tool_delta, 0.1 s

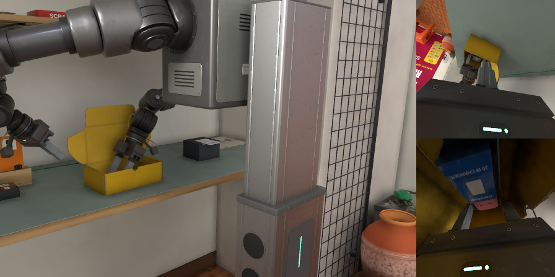R -296 381 1159, -39 84 -38, 70 0 -71, 61. L -431 280 1038, 50 70 50, -79 14 60, 0. Base. Camera 415, 0 21 98, 100 -2 0

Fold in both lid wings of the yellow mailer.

R491500466500500500500 L495508498499501503501 B500500500
